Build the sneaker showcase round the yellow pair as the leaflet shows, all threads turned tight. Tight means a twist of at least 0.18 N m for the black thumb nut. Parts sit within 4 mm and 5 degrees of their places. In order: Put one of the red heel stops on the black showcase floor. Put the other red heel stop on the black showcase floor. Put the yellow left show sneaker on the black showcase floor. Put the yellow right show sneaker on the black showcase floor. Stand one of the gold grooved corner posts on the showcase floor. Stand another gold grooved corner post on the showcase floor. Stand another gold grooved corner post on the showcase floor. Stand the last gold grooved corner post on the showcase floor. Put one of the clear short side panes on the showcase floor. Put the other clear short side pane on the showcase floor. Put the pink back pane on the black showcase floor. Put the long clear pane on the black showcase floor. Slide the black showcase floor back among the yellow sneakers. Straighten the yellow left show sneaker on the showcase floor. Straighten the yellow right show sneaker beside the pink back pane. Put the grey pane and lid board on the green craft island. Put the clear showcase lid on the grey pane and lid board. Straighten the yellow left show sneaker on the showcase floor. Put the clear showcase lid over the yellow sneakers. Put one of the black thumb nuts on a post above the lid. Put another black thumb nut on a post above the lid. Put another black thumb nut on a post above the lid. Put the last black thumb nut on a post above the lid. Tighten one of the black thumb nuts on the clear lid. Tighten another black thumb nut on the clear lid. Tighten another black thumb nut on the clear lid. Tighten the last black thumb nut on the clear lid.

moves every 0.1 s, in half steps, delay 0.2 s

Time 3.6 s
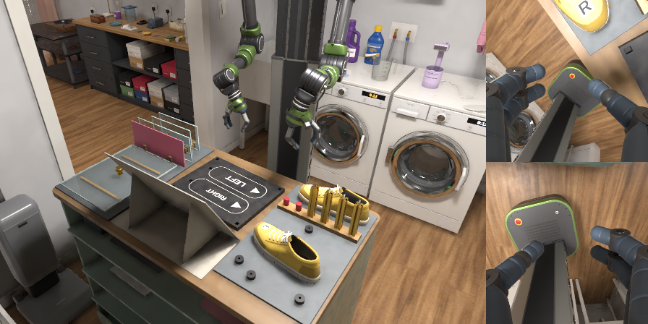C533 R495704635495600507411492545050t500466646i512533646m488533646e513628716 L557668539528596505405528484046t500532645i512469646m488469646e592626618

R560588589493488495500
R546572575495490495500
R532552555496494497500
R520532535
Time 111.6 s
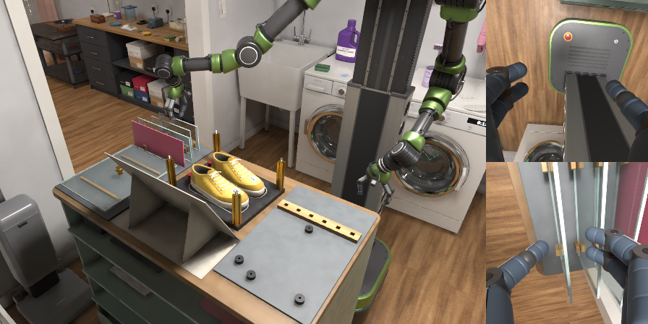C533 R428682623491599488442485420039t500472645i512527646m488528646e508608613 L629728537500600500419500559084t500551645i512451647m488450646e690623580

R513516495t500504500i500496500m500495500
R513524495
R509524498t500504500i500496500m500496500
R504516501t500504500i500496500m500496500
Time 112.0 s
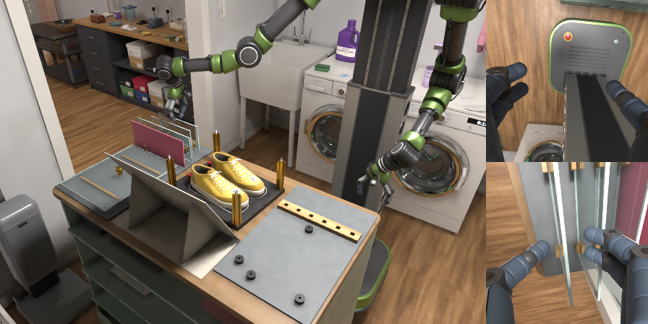C533 R428683623491599488442485420036t500473645i512526646m488526646e508608613 L629728537501600500419500559084t500551645i512451647m488450646e690623580

Ri500496500m500496500
Rt500501500i500499500m500499500
Rt500510497i500493498m500492498
Rt500503500i500498500m500498500
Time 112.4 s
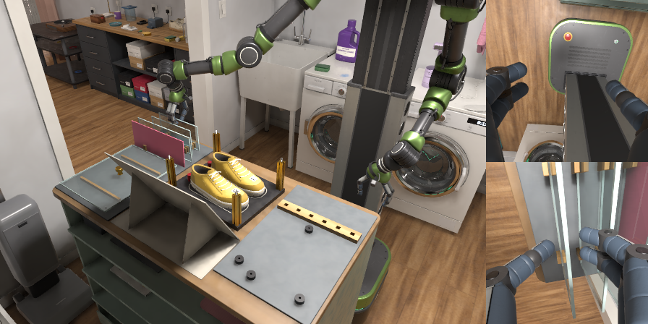C533 R429687622491599488442485420025t500478645i512521646m488520646e508608613 L629728537501600500419500559084t500551645i512451647m488450646e690623580

Rt500511496i500491497m500491497
Rt500500501i500500501m500499500
R504498499t500495502i500502501m500503501
Rt500493503
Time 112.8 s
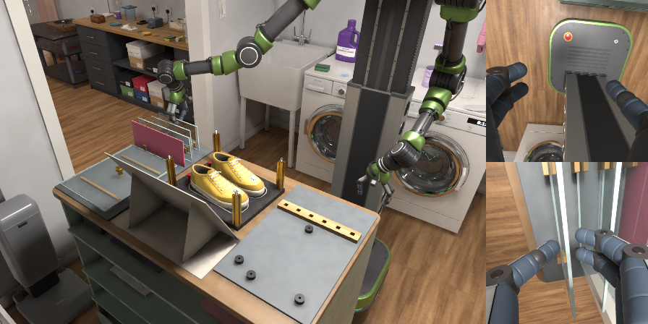C533 R429687622491599488442485420014t500485643i512516645m488515645e508608613 L629728537501600500419500559084t500551645i512451647m488450646e690623580

Ri500503501
R504496501
hold
hold
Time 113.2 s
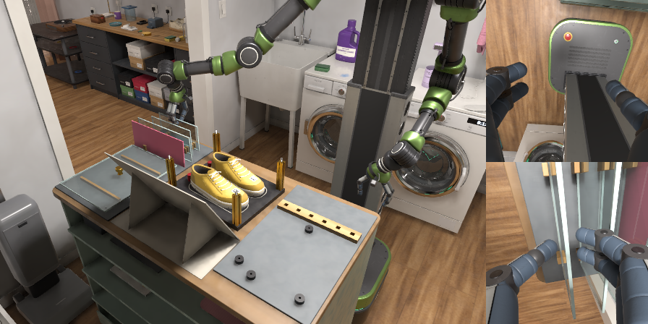C533 R429687622491599488442485420021t500481646i512518646m488518646e508608613 L629728537501600500419500559084t500551645i512451647m488450646e690623580

hold
R500506502t500505500i500495500m500496500
R495512503498500500500
Rt500505500i500495500m500496500
R500504502t500505500i500495500m500496500
Rt500505500i500495500m500496500
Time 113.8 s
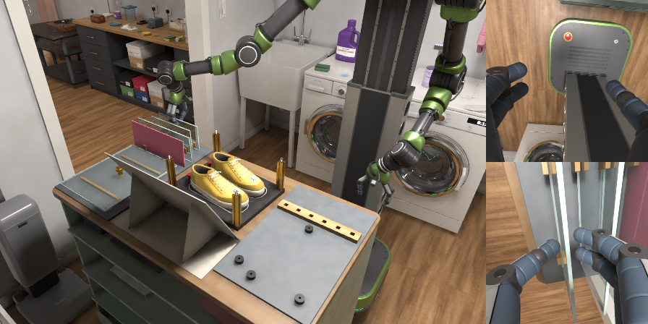C533 R428689622491599487442484420013t500485646i512515647m488515646e507607613 L629728537501600500419500559084t500551645i512451647m488450646e690623580

Rt500505500i500495500m500496500
Rt500505500i500495500m500496500
Rt500505500i500495500m500496500
Rt500500499i500500499m500496500
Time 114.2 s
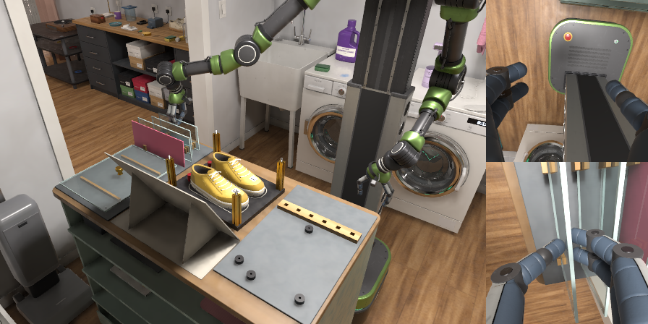C533 R428689623491599487442484420003t500490646i512510647m488511646e506607613 L629728537501600500419500559084t500551645i512451647m488450646e690623580

R502496498t500506497i500495498m500497499
R502486498t500517491i500487494m500489495
R502468498t500526485i500480490m500482490
R502442500t500528483i500478488m500480489
R501420504500498502500t500526484
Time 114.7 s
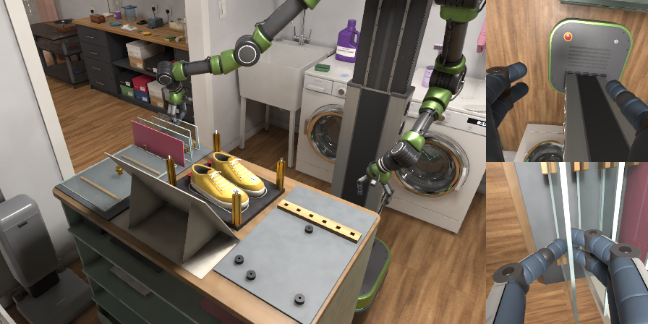C533 R428688622491599487442484420000t500492645i512508647m488508646e506607613 L629728537501600500419500559084t500551645i512451647m488450646e690623580

R494398521502484502500
R484380540505466505500
R482368541509452508500
R487366522508442510500
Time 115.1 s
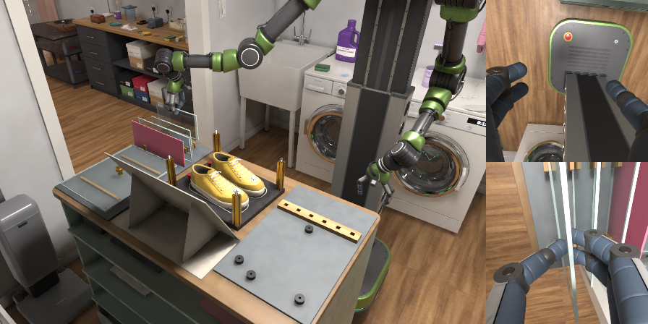C533 R427674624491599487447484417000t500493645i512508646m488508646e509609614 L629728537501600500419500559084t500551645i512451647m488450646e690623580

R507396473504434503500
R526434422497428493500
R545472378496428487500
R555488358497430485500
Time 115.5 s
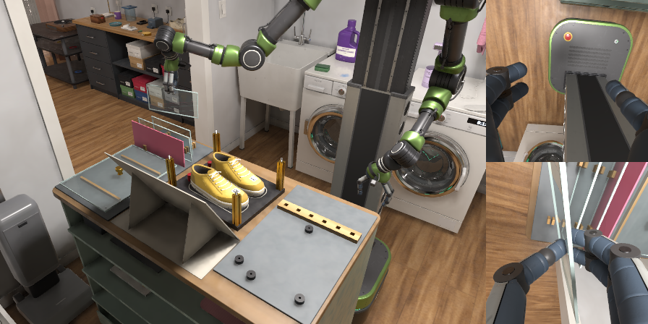C533 R425653625492599487481485403000t500493645i512508646m488508646e511611614 L629728537501600500419500559084t500551645i512451647m488450646e690623580

R562492351498432489500
R566488352497436493500
R569484357498438498500
R571478359498438498500
